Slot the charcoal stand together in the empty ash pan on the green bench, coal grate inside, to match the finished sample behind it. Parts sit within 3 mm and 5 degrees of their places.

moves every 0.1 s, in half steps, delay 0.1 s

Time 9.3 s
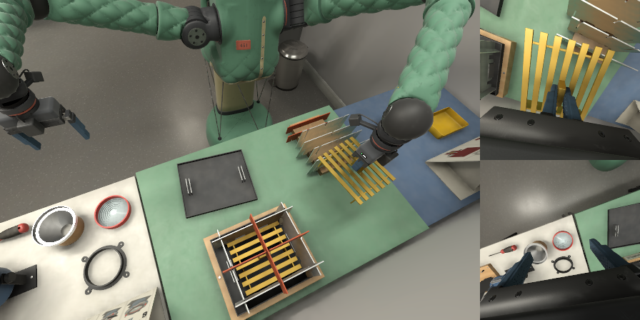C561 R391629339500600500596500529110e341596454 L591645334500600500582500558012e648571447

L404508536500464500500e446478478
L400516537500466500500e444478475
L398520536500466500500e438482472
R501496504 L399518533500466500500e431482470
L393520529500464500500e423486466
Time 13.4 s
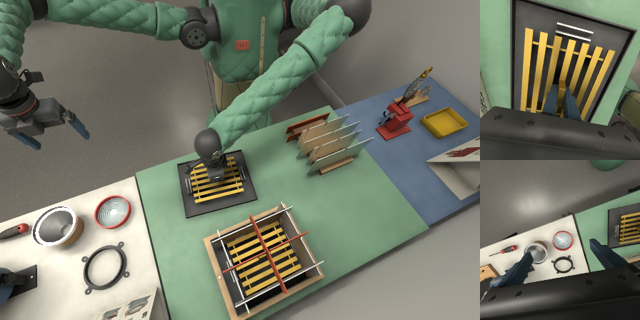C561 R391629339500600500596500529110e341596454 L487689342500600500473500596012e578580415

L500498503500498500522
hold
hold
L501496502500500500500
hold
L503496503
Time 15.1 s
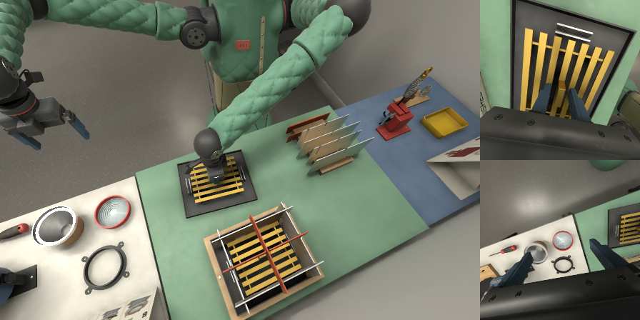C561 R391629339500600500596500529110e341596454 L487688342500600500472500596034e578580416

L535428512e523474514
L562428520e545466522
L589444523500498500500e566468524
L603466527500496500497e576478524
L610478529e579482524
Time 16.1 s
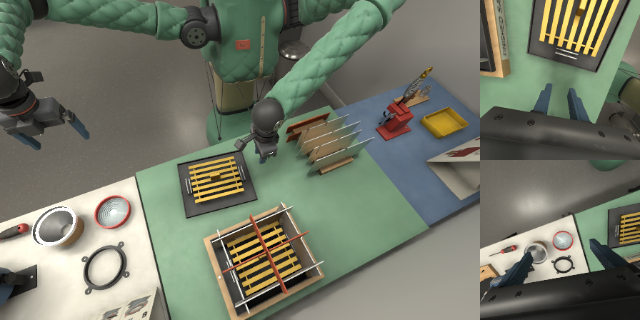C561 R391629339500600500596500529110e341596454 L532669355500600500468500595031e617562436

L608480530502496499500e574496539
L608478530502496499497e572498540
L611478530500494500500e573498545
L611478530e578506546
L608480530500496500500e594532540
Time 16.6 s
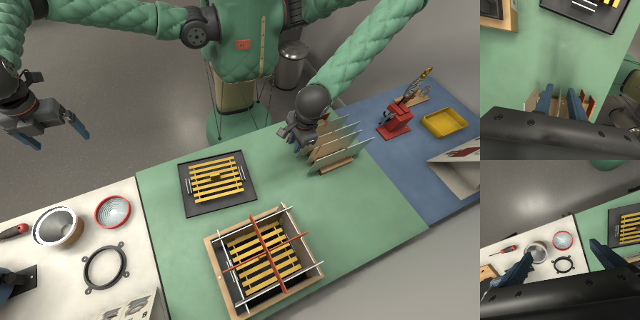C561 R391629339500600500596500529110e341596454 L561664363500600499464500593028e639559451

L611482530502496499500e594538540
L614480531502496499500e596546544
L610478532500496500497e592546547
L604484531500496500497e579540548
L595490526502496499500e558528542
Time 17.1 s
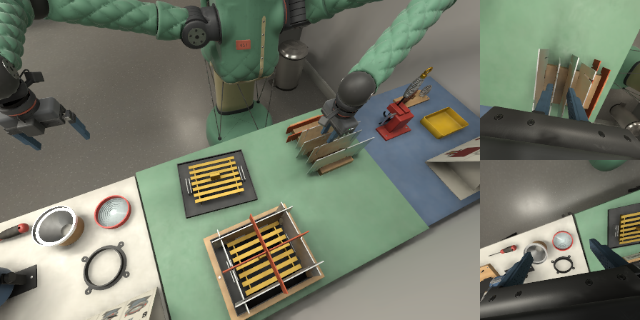C561 R391629339500600500596500529110e341596454 L589660370499600500461500592025e664569467

L564508519e544538517
L532522509e534550494
L508520503e517538483
hold
L501498504
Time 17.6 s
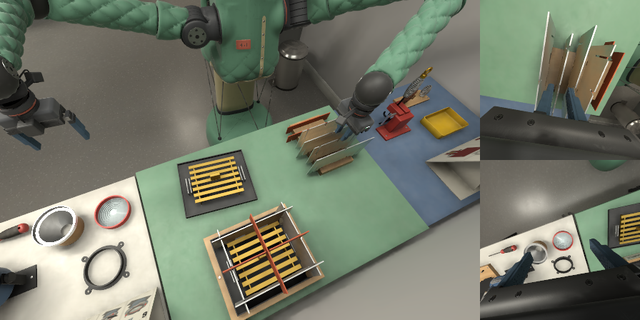C561 R391629339500600500596500529110e341596454 L598664372500600501460499592025e673576470

hold
hold
hold
L503500500
hold
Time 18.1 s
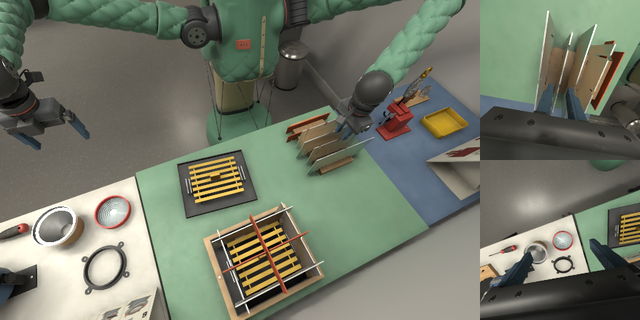C561 R391629339500600500596500529110e341596454 L598664373500600501460500592025e673576470

hold
hold
L500516503497498500500
L498538501
L500556503
L501558502e496524471
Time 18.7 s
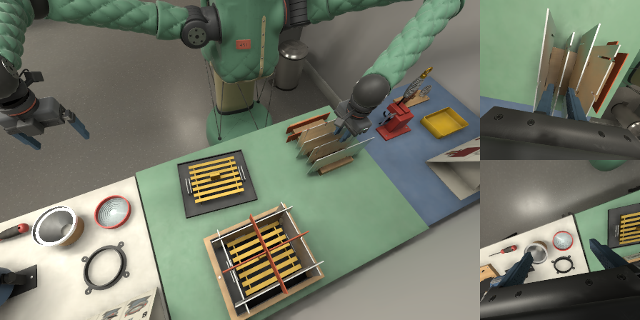C561 R391629339500600500596500529110e341596454 L597669372500600499459501591025e673579468

L500550503e493520474
L500538503500500500475e493516477
L500520503
L501506502
hold
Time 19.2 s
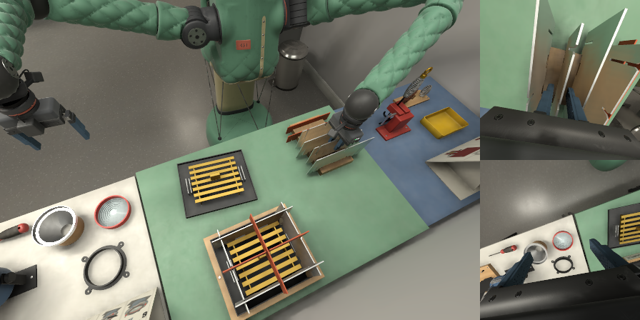C561 R391629339500600500596500529110e341596454 L597679372500600500459500591025e673582465

L503498503
hold
hold
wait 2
L500474503
L500448503
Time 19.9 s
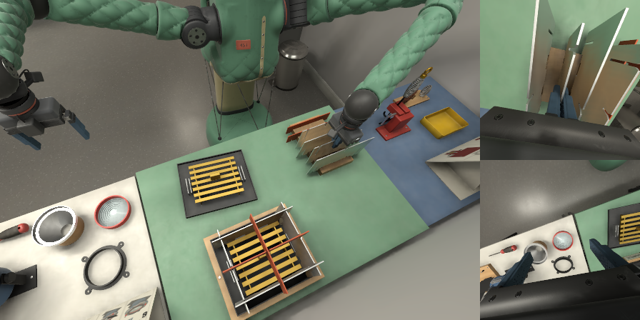C561 R391629339500600500596500529110e341596454 L597679372500600500459500591003e673582466

L501414502e492474512
L501394502e490466516
L498382501e488464516
L496380501e482464513
L480390496498502501500e473466500
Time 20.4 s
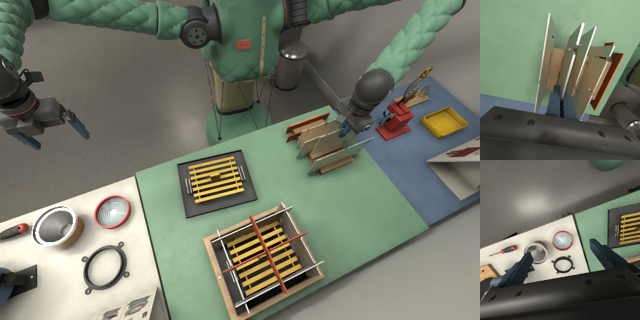C561 R391629339500600500596500529110e341596454 L597656372500600500459500591003e672573472

L461404492498506501500e463468485
L444428488500518500500e457476466
L434458486499530498500e455490452
L423486482499536498500e453500440
L414500480498536501500e448506431
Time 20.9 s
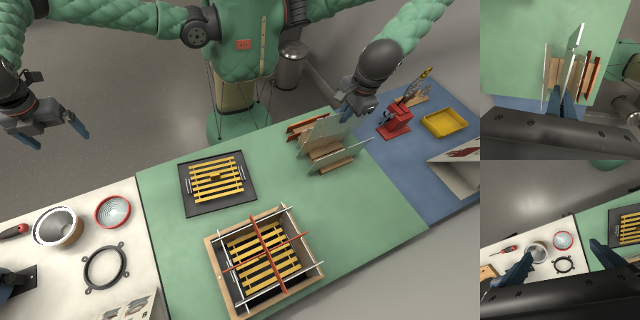C561 R391629339500600500596500529110e341596454 L584639369500600499474501597003e662567466

L404506478498538501500e440508425
L401510478498538501500e435512422
L397512479499538498500e430514420
L397512476500538500500e428518420
L401512478498536501500e429520424
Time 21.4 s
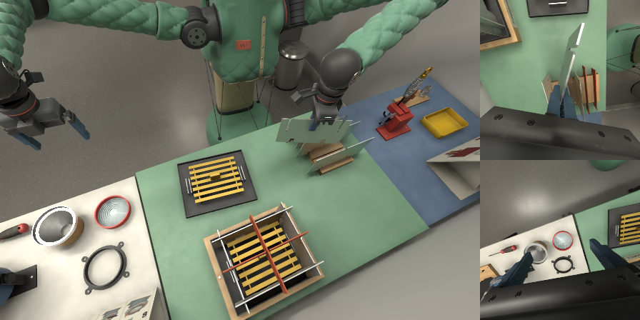C561 R391629339500600500596500529110e341596454 L559642362500600499508501600003e648569449

L398512477498538501500e424524425
L401510478498536501500e423524429
L399512479498536501500e418528431
L397512479498538501500e416530430
L401512478497538500500e415532436
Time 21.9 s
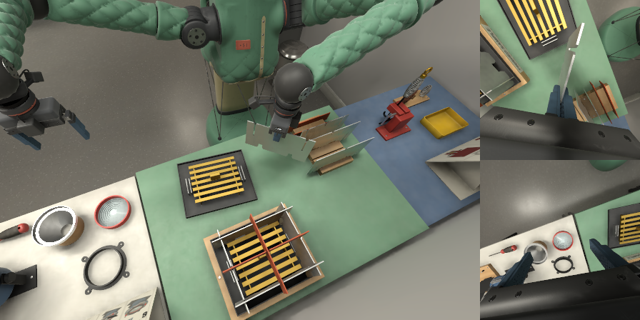C561 R391629339500600500596500529110e341596454 L532647355499600499540502592003e629574433

L398512475498538501500e409536436
L401512478498536501500e409538441
L398510477498538501500e405540442
L399510479498538501500e403542447
L398512477498538501500e397544449
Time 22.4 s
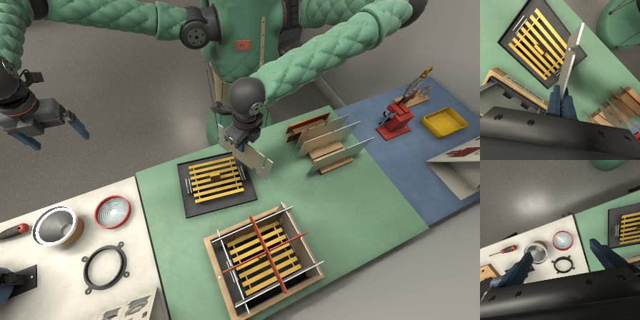C561 R391629339500600500596500529110e341596454 L505651348498600499569503572003e608581419

L401512478498536501500e398546453
L400510476498536501500e394548457
L401512478498536501500e391548463
L402514479498536501500
L406518481498536501500
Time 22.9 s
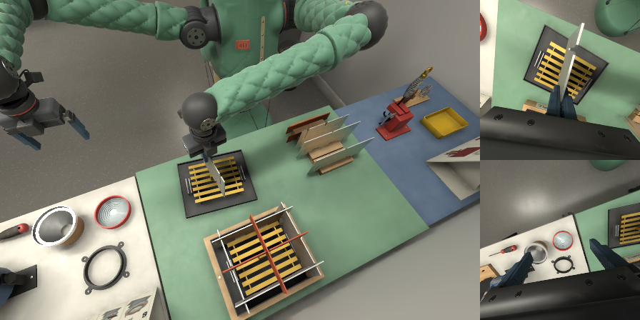C561 R391629339500600500596500529110e341596454 L478656341497600499589503545003e584591411

L426534482497528500500
L450550488497520500500
L475550495
L492538499
L504516502
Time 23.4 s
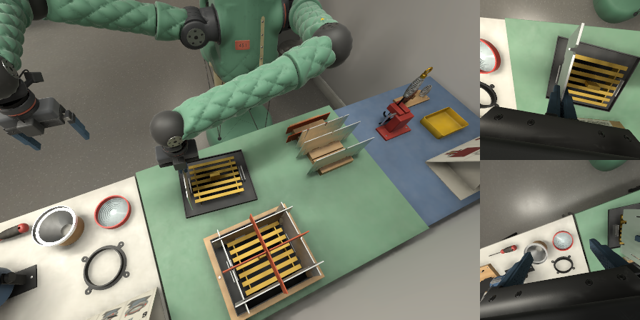C561 R391629339500600500596500529110e341595454 L463668337497600499596504527003e572601406

L505502503500500500500
L503494503
hold
hold
hold
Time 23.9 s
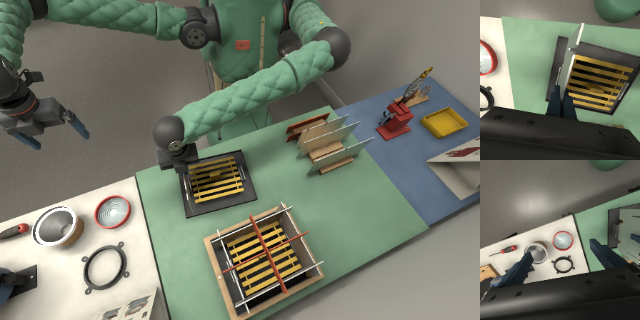C561 R391629339500600500596500529110e341595454 L463670337497600499596503527003e572601406

hold
L504492502
hold
L503492503
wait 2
L503498503
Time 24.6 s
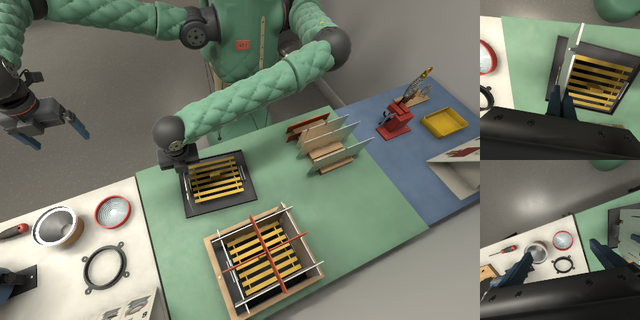C561 R391629339500600500596500529110e341595454 L463670337497600499596503527003e572601406

L501504502
L500508503498500501500e482516495
L500510503e482516495
L503512503e481518493
L503512503
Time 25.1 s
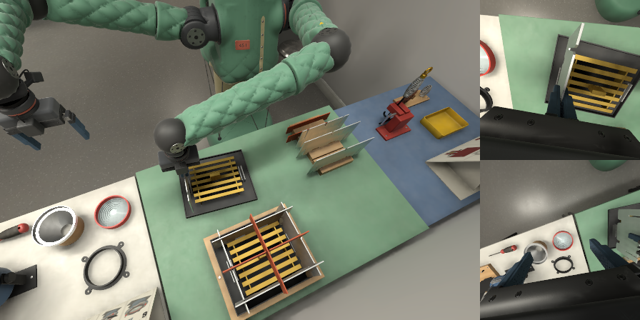C561 R391629339500600500596500529110e341595454 L463674337496600499596504527003e573602406

L503512503
L501512502
L501512502
L501512504
L501510504
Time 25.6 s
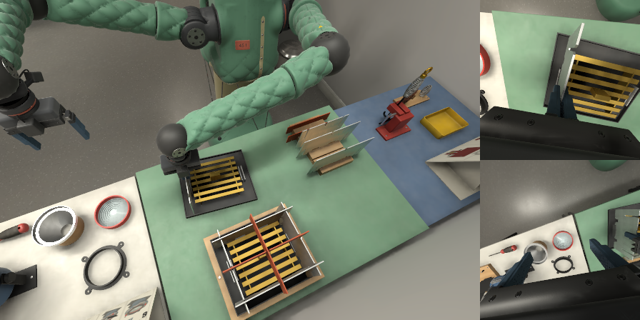C561 R391629339500600500596500529110e341595454 L463679337496600499596504527003e573605405

L503506503
L501500502
hold
hold
L501500502500500500523
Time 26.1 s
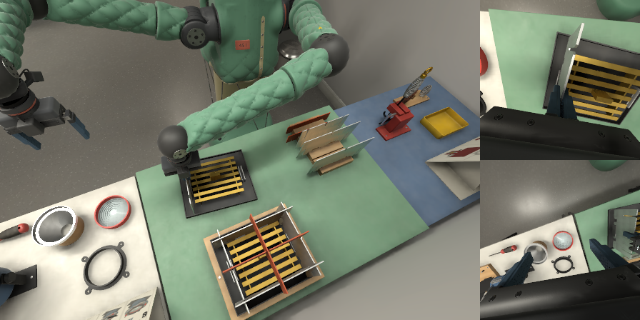C561 R391629339500600500596500529110e341595454 L463680337496600499596504527003e572605405

L503498503
hold
hold
L500496503
hold
hold
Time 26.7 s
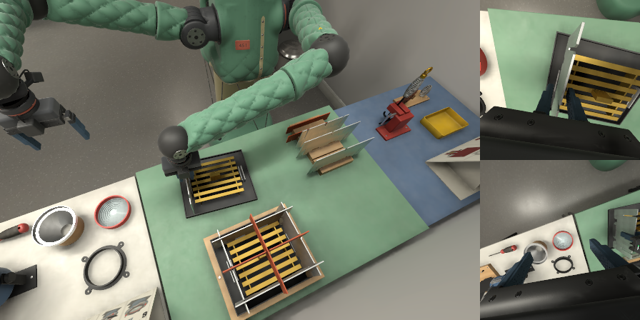C561 R391629339500600500596500529110e341595454 L463680337496600499596504527026e572606405

hold
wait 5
L500472503
L503444503
L512416508
L527402513
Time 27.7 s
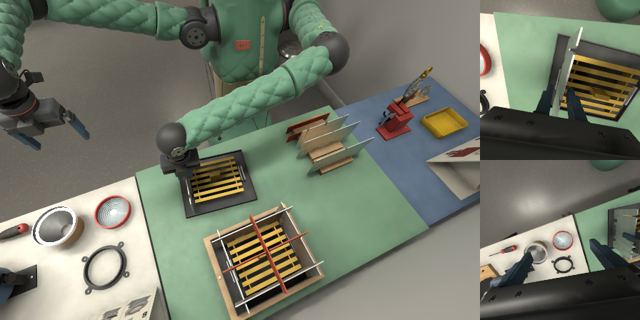C561 R391629339500600500596500529110e341595454 L463673337496600499596504527026e573601406

L544414520500488500500e524456516
L559434525500476500500
L572462530502468499500
L584480536502462499500
L596494541502460499500
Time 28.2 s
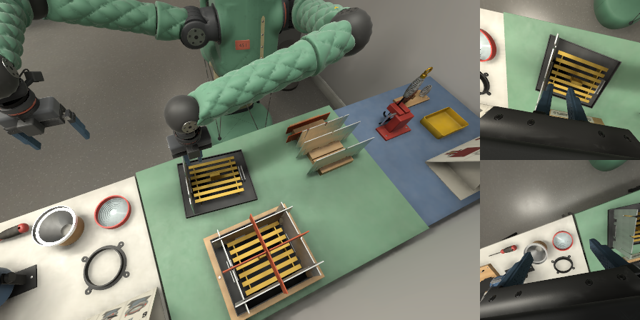C561 R391629339500600500596500529110e341595454 L477657343497600498590504544026e589588412

L601500542502462499500e579476524
L605502544502460499500e580474528
L603502545502460499500e579476530
L600504545502462499500e577482531
L602504544502460499500e576484535
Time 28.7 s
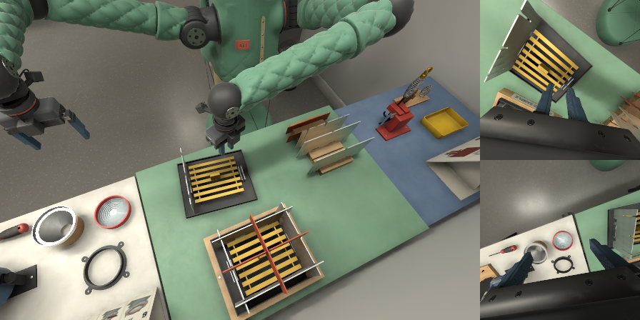C561 R391629339500600500596500529110e341596454 L503657354498600498569503572026e613579422

L602504544502460499500e573486538
L605502544502460499500e574484542
L602504544502462499500e571486542
L599504544502462499500e568488544
L600504545502462499500e568490547
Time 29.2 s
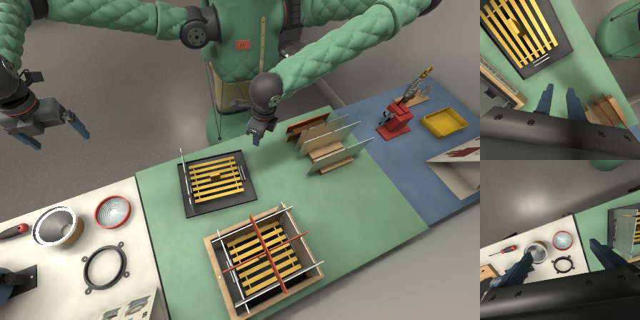C561 R391629339500600500596500529110e341596454 L529659365500600498540502592026e635574436

L603502545502460499500e569492552
L602502544502460499500e567494553
L602504544500460500500e566496554
L605504544501462502500e564496558
L601504542503462500500
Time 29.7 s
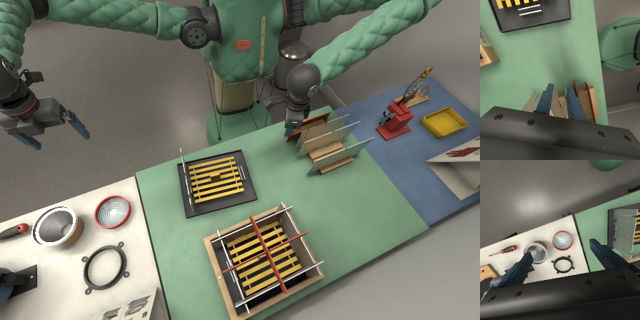C561 R391629339500600500596500529110e341596454 L555661377500600498504502600026e654570453

L599504544502462499500
L600504545502462499500e558506564
L598502542502462499500e554506562
L591502537502464499500e548508559
L569502530500474500500e535508544
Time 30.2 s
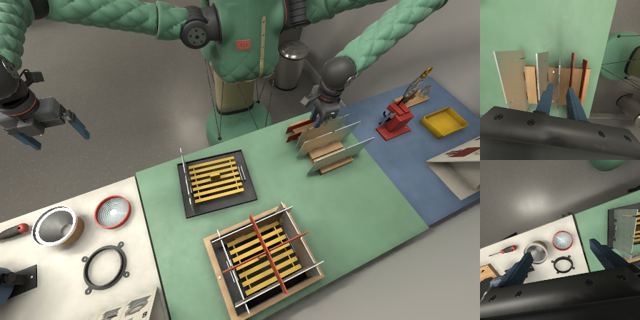C561 R391629339500600500596500529110e341596454 L581663387500600500470500595026e670571473

L548502522500482500500e522508526
L525498513e508504506
hold
L501498502
L501498502500500500500
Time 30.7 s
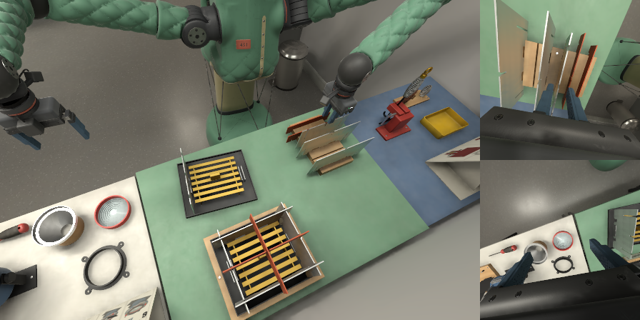C561 R391629339500600500596500529110e341596454 L589663391500600500460500592026e674572478

hold
hold
L501516502
L500538500500498500500
L501556502
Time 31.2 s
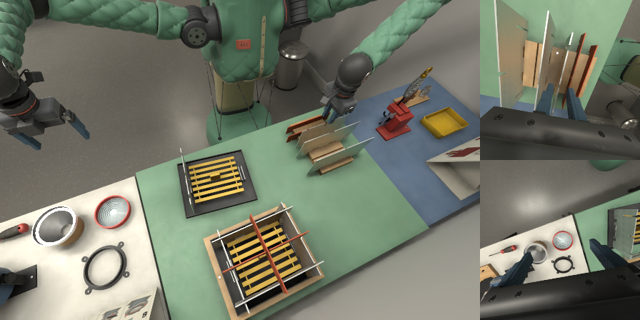C561 R391629339500600500596500529110e341596454 L590666391500600500460500592026e674573476

L501560502e497522469
L501550502
L500540503498500501474e505532475
L501520504e507530481
L501508504e502518485
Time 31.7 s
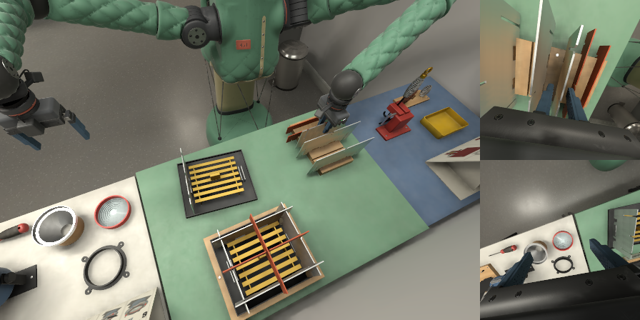C561 R391629339500600500596500529110e341596454 L589679391500600500459500591026e676579472

Le497506487
L500498503
hold
hold
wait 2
L501474502
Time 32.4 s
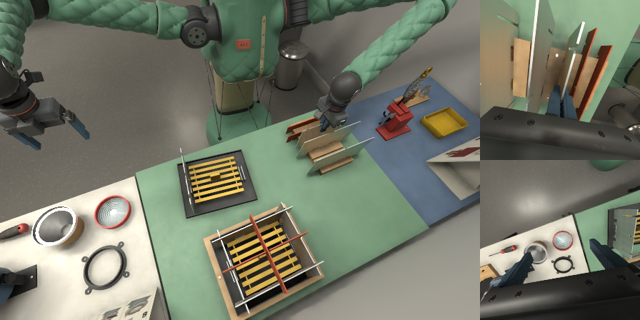C561 R391629339500600500596500529110e341596454 L589679391500600500459500591003e676579472

L501446502
L500412503e492472518
L500390503e488464523
L498378501e486464523
L496382498e483466514
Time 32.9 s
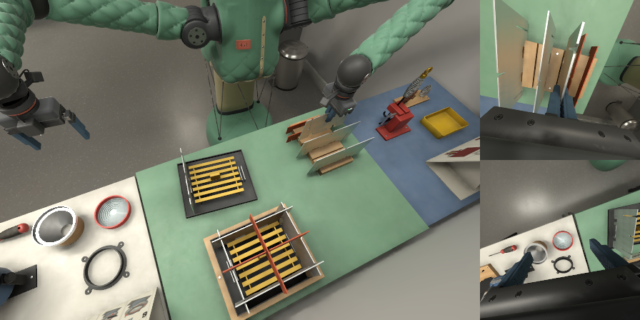C561 R391629339500600500596500529110e341596454 L589658391500600500459500591003e675572479

L482394492500504500500e473466497
L469406482500510500500e463468479
L459438480499520498500e464482465
L459462480499532498500e469496458
L459482480500538500500e471504451
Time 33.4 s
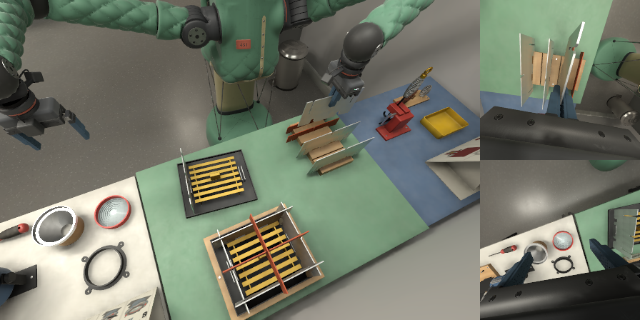C561 R391629339500600500596500529110e341596454 L581640386501600500472500596003e669566476

L455490478498540501500e468508445
L448498477498538501500e463508439
L442504473497538500500e459510435
L439506473498538501500e458514433
L441506472498538501500e458516433
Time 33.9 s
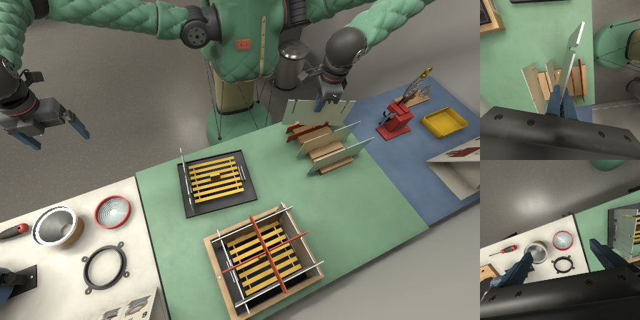C561 R391629339500600500596500529110e341596454 L567640379500600499507501600003e661568464

L441508472500538500500e455518433
L441508472499538498500e453518434
L439508473498540501500e452522436
L439506473498538501500e452522439
L439508473498538501500e450524437
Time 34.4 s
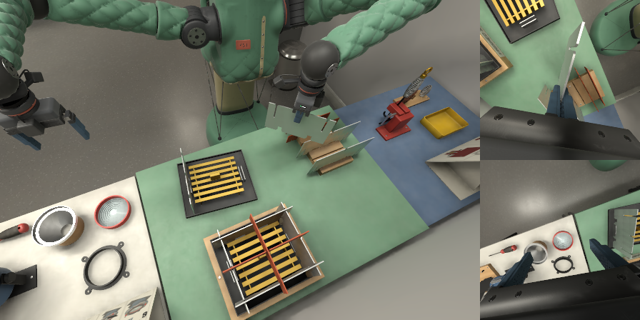C561 R391629339500600500596500529110e341596454 L551644371499600499541501591003e651572449

L441506472498538501500e449524438
L439508473498538501500e447528440
L439508473498538501500e446530441
L441508472498538501500e446530444
L440504470498538501500e443530444
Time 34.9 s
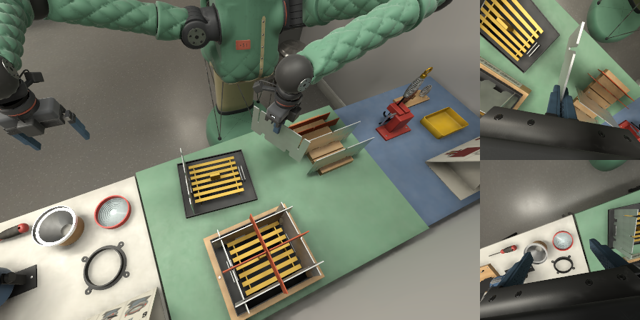C561 R391629339500600500596500529110e341596454 L535647363498600499570502571003e640577436

L439508473498538501500e443530446
L439508473498538501500
L444510475498538501500
L448514477498538501500
L453520480500540500500
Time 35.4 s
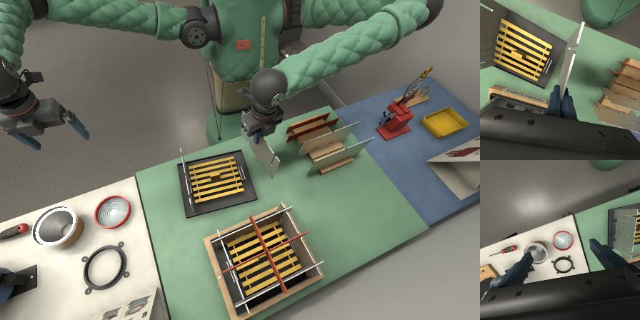C561 R391629339500600500596500529110e341596454 L520651355497600499590503543003e628584425

L460528482500536500500e455540460
L467554486498522501500e459542462
L474572488e464546465
L482570495e471544470
L494546500e482532479
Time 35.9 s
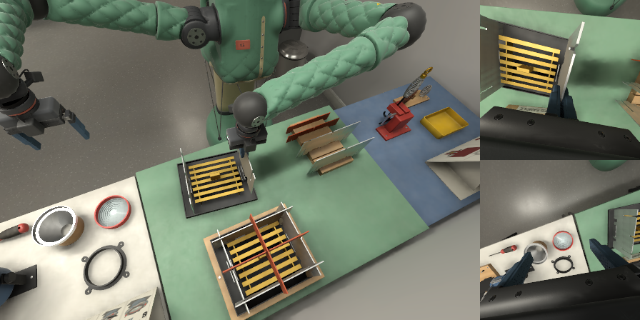C561 R391629339500600500596500529110e341596454 L511667351497600499596503527003e620593418

L501520504
hold
hold
hold
L501498502
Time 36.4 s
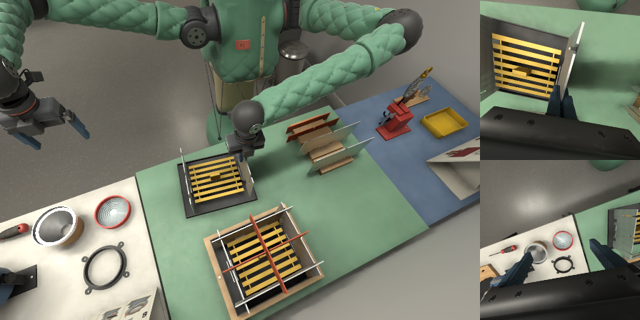C561 R391629339500600500596500529110e341596454 L511670351496600499596504527003e621595417

L501504502499502498500
L501508502
L500510503
L501512504
L501512504
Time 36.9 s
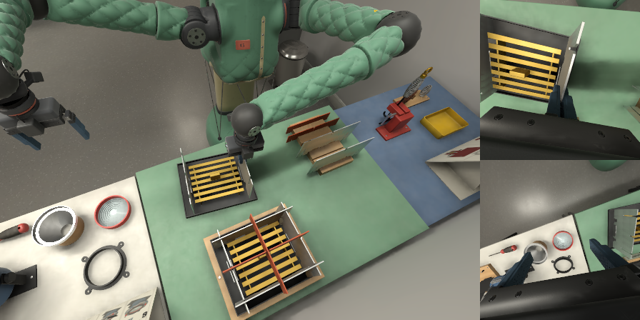C561 R391629339500600500596500529110e341596454 L511674351497600499596503527003e620596416

L501512502
L501512502
L501512502
L501510502
L503510503
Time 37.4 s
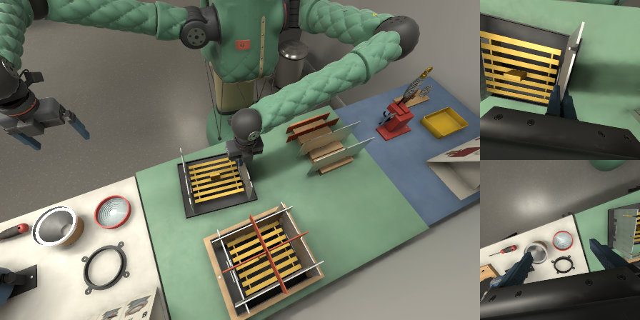C561 R391629339500600500596500529110e341596454 L511678351497600499596503527003e620599415

L501508504
hold
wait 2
L501498502500500500523
hold
L501496502
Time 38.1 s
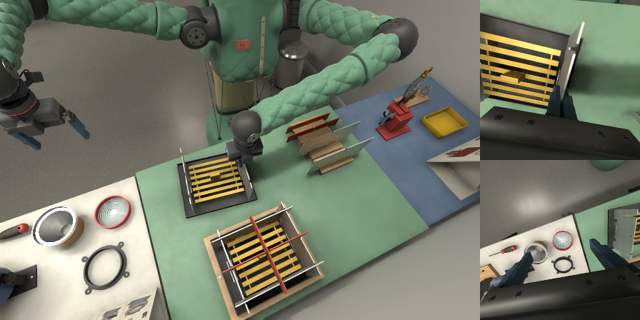C561 R391629339500600500596500529110e341596454 L511680351497600499596503527003e620600415

hold
hold
hold
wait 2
L503472503
L504444502e491480505
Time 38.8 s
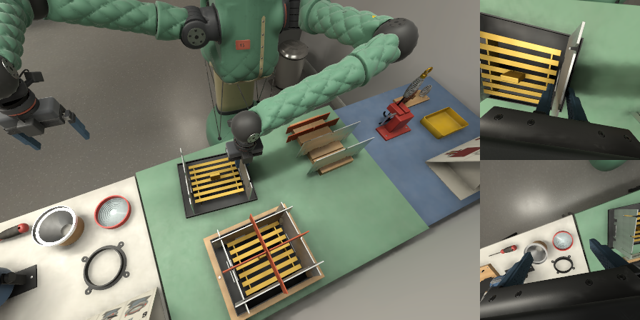C561 R391629339500600500596500529110e341596454 L511679351497600499596503527026e620599415

L514414504e499466514
L525402507498498501500e509464519
L539418508500486500500
L549444508500474500500
L553466507502466499500
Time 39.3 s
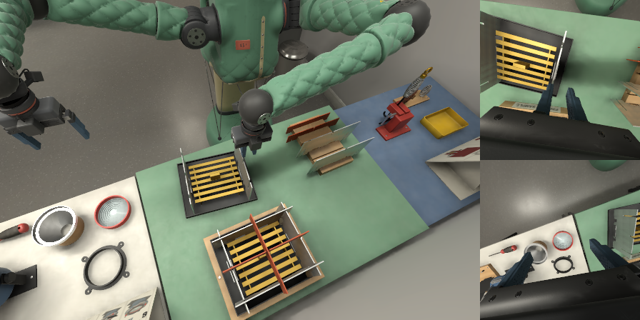C561 R391629339500600500596500529110e341596454 L519659352497600498593503535026e626589422

L555480508500464500500
L560490511500462500500e528486520
L567494513500460500500
L571498512502460499500
L574504512502460499500
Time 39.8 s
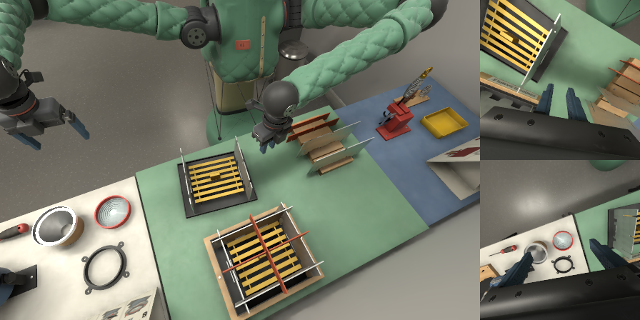C561 R391629339500600500596500529110e341596454 L534657354498600498576503565026e637584430

L576504511502462499500e537496524
L574504512500462500500e535494525
L574504512500460500500e536496527
L573504514502460499500
L574502512502460499500
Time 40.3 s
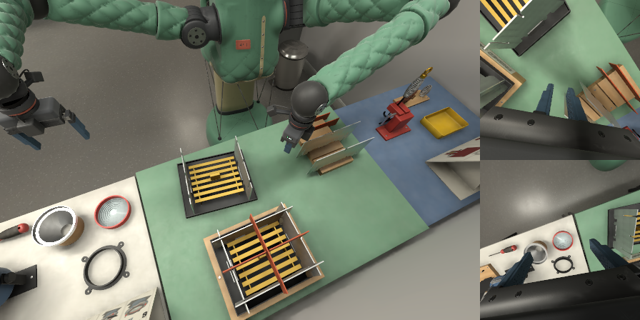C561 R391629339500600500596500529110e341596454 L553659357499600498548502587026e649582440

L574504512500462500500
L576504511500462500500e532500528
L574504512502462499500e526496527
L574502512502460499500
L573504514500460500500
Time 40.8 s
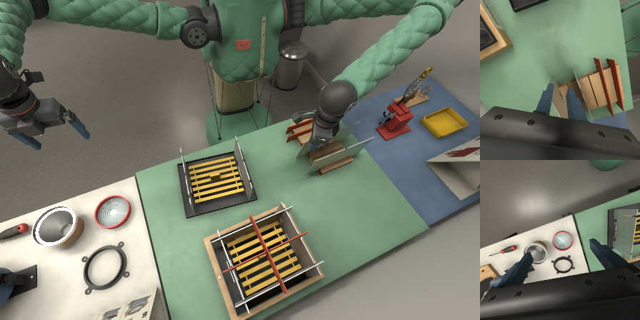C561 R391629339500600500596500529110e341596454 L573661359500600499515501599026e659580450

L573504514500460500500
L576504514502460499500e526500527
L574504512502462499500e524500527
L571504512500462500500e524504524
L571504512500462500500e525506526
